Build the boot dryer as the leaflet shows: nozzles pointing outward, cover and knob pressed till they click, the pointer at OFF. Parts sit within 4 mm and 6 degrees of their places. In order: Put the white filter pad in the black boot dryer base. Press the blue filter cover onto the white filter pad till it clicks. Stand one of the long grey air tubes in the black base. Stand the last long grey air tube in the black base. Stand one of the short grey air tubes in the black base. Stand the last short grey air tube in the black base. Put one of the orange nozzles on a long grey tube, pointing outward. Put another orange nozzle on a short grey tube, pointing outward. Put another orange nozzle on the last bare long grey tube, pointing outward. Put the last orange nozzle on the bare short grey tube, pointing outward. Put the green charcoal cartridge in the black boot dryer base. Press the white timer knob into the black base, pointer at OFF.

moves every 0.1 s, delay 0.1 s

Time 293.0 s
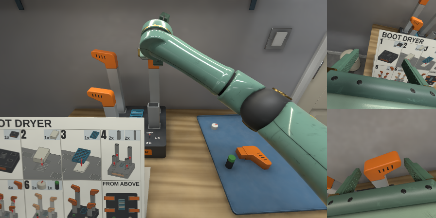C534 R498538403501541591600501499106e554543317 L385550297507553584600500491106e373542182 E490534

R512492464498500505500
R524501460495501509500
R537512464491502515500
R544521471488503519504
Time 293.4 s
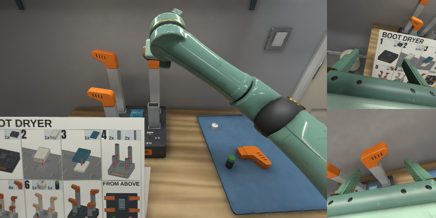C534 R504536387497545589599511498106e563548317 L385550297507553584600500491106e373542182 E490534

R546526477485504522500
R545527479484505523500
R544528479482506524500
R543528480480508524500
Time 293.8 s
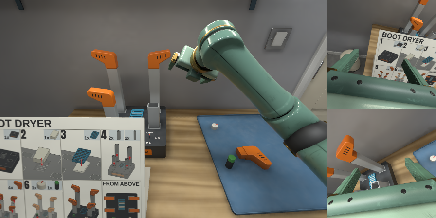C534 R524547377484559579590542487110e582559313 L385550297507553584600500491106e373542182 E490534

R543527481479509523500
R542526482477509523500
R542526482476510522500
R542526481475511521500
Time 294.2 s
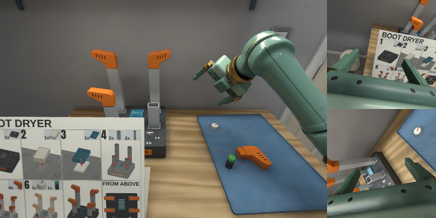C534 R542559369469573561568562460110e601565302 L385550297507553584600500491106e373542182 E490534

R542526481474512519500
R542526482473512517500
R542526482473512515500
R543526481473512513500
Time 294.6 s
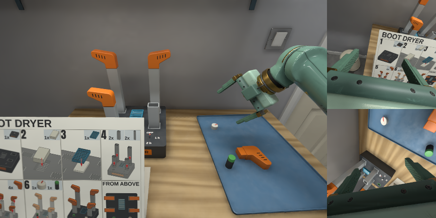C534 R560571361456581538541556428110e616564290 L385550297507553584600500491106e372542182 E490534

R545527481473513512500
R544527481474512510500
R545528481475511507500
R545529481477510505500
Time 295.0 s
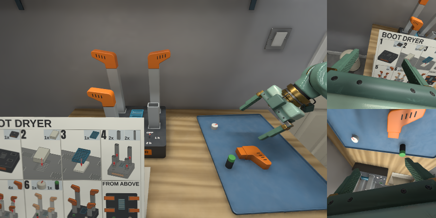C534 R579583353447583515518528406110e625561280 L385550297507553584600500491106e372542182 E490534

R542530482480509504500
R536531485484507503500
R520530490490504501500
R503528495
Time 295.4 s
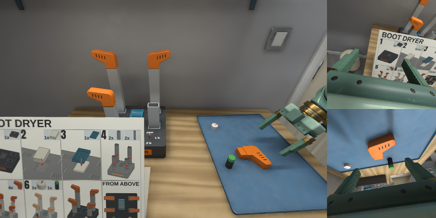C534 R595596346442581499504501400110e628559275 L385550297507553584600500491106e372542182 E490534

R497518498499500499500
hold
hold
hold
R496510501
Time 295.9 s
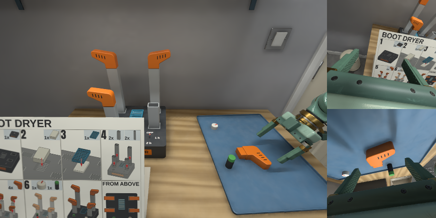C534 R595602345443582497504499400110e628561275 L385550297507553584600500491106e372542182 E490534

R493520501
R492523500
R493520499
R495516499
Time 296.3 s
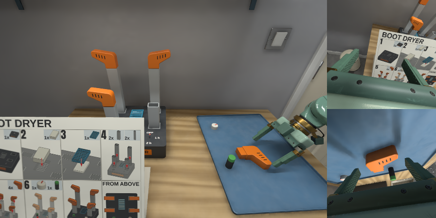C534 R593609346443582497504499400110e627565275 L385550297507553584600500491106e372542182 E490534

R497512499
R498506500
hold
hold
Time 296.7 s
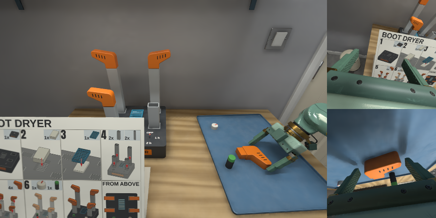C534 R591615346443582497504499400110e626567275 L385550297507553584600500491106e372542182 E490534

R500500499501500500460
R500500499501500500460
R500500500500500500460
R500500500500500500490
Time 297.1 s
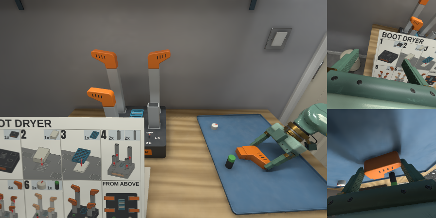C534 R591615345443582498504500400087e626567274 L385550297507553584600500491106e372542182 E490534

R500500500500500500490
R500499500500500500490
hold
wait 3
R500484499
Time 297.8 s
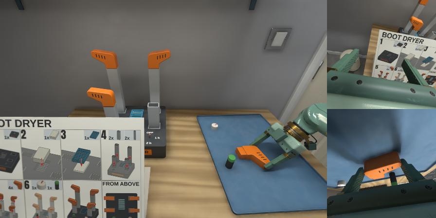C534 R591615346443582497504500400087e626567275 L385550297507553584600500491106e372542182 E490534

R499468500501500499500
R490456503506497498500
R479452506511494498500
R469454509517491496500
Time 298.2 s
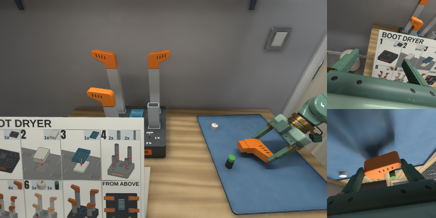C534 R589603346444583500506504400087e627563274 L385550297507553584600500491106e372542182 E490534

R462458512521488494500
R459461513524486492500
R459464514525486491500
R459467514525485489500
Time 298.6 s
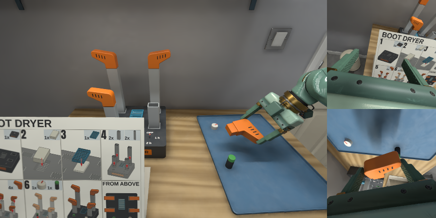C534 R574584351451586516524531408087e626561278 L385550297507553584600500491106e372542182 E490534

R459469513525485487500e477508527
R458470514525485485500e473506530
R458471514525485483500
R458473514524485481500
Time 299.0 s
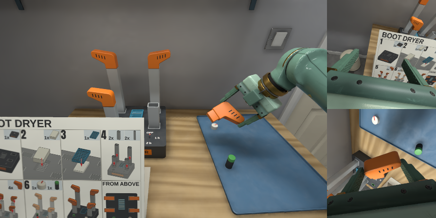C534 R556571357462584538552553433087e616563290 L385551297507553584600500491106e372542182 E490534

R458475513523485479500
R456476514521486478500
R454478514520487477500
R452480514519488477500
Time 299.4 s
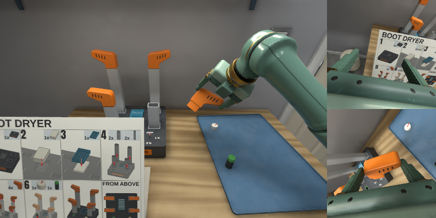C534 R537559364477577559580549466087e601560304 L385550297507553584600500491106e372542182 E490534

R451482514517489477500e448492523
R450485514515491477500e445491519
R448487514513492477500e444488514
R450492513510493481500
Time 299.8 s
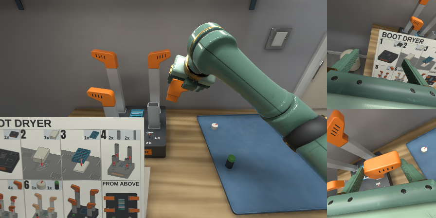C534 R516551370492566575597522490087e578555314 L385550297507553584600500491106e372542182 E490534

R456500511508495485500
R473514507505497491500
R490524503
R500519501
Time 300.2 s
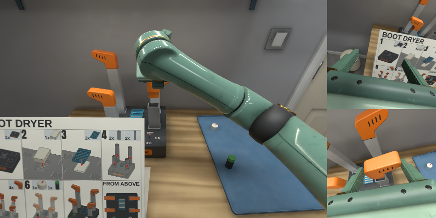C534 R498551375501557582600500499087e560552317 L385551297507553584600500491106e373542182 E490534

hold
hold
hold
hold
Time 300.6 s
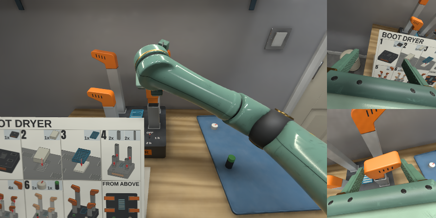C534 R497556375501557582600500499087e561555317 L385551297507553584600500491106e373542182 E490534

hold
hold
R501500500
hold
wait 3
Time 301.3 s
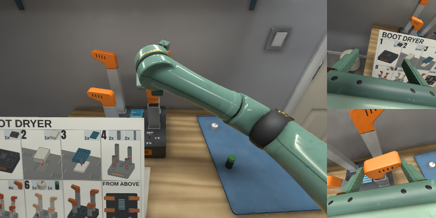C534 R497556376501557582600500499087e561555316 L385551297507553584600500491106e372542182 E490534

R500501500501501500500
R500502500
R500504499
R500505499
R500505499
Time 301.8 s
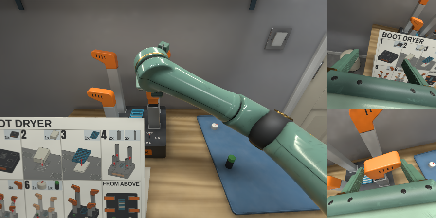C534 R497557376502557582600500498087e561556316 L385551297507553584600500491106e373542182 E490534

R500505500
R500505500500500501500
R501505499
R501505499
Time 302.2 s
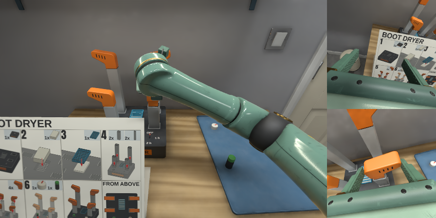C534 R497560376501557582600500498087e561557316 L385551297507553584600500491106e373542182 E490534

R501505500
R500505500
R500505499
R500505499
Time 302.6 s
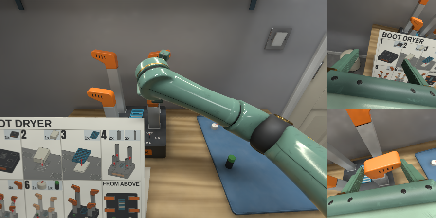C534 R497562376501557582600500498087e562558316 L385551297507553584600500491106e372542182 E490534

R500505499
R500505500
R500505500
R501505499
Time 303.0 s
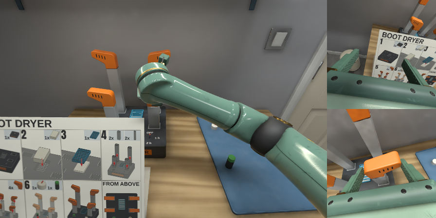C534 R497565376501557582600500498087e562560316 L385551297507553584600500491106e372542182 E490534

R501505499
R500507500
R500509500
R500500501500500500500
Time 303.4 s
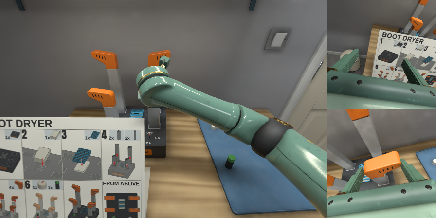C534 R497566376501556583600501498087e563561316 L385551297507553584600500491106e372542182 E490534

hold
hold
hold
hold
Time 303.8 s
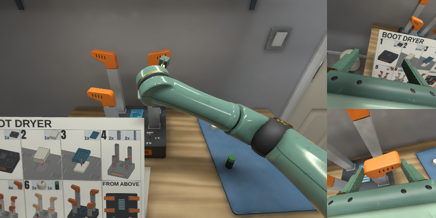C534 R497565376501556583600501498087e563560315 L385551297507553584600500491106e373542182 E490534

R500501500500500500519
hold
hold
R501493491
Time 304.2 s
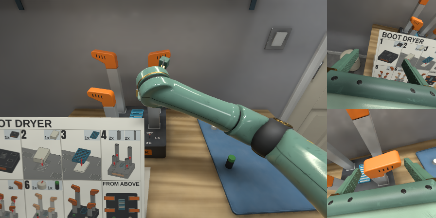C534 R497566376501556583600501498106e563561315 L385551297507553584600500491106e372542182 E490534

R500485479
R504479470499503507500
R509476467497508517500
R517478472495512526500
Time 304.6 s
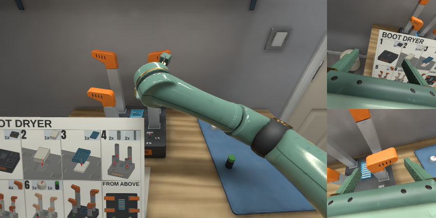C534 R498561368500556583600505497106e563561315 L385551297507553584600500491106e373542182 E490534

R523483480493516532460
R527487486491518535460e527498498
R527490490490519536460
R526490491488520536477
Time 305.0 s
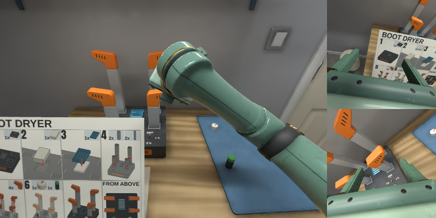C534 R507553358490561578585547474073e570563314 L385551297507553584600500491106e373542182 E490534

R525492492487521535500
R524494494486522535500e527500492
R523496494485521534500e526503491
R523498493484521533500e527502490
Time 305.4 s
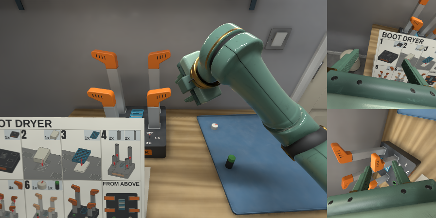C534 R517550355478566572537574444050e583562312 L385551297507553584600500491106e373542182 E490534

R523499494482522533500e528502488
R522502494481522532500e527502486
R521504494480522530500e526504485
R520506494478523529500e525504484
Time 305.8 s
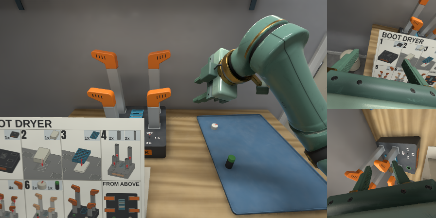C534 R527550352466569564480561423050e595564306 L385551297507553584600500491106e372542182 E490534

R520507494477523528500e524504483
R519508494477523527500e524505482
R519510494476523526500e523505481
R518511494474523525500
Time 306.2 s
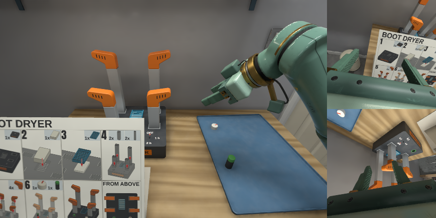C534 R536553350455572553435515426050e606566299 L385551297507553584600500491106e372542182 E490534

R518512494473523524500
R517512494473523523500
R516513495472523522500e518502479
R516515495471523520500e515501481
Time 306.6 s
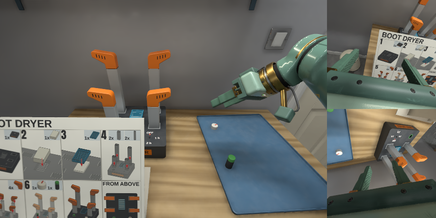C534 R543558347445572542418462457050e616566289 L385551297507553584600500491106e372542182 E490534

R516516495470523519500e515499481
R516516494469522517500
R516516494468522516500
R516517494467522515500
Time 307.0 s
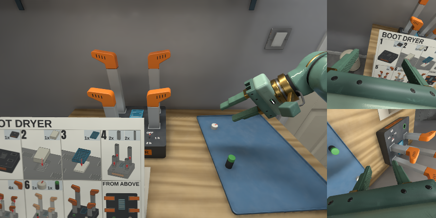C534 R550565345436571530429431511050e623566281 L385551297507553584600500491106e372542182 E490534

R516519494467521514500
R516520494466521513500e510494485
R517520494466521511500e508494488
R518522494465520509500
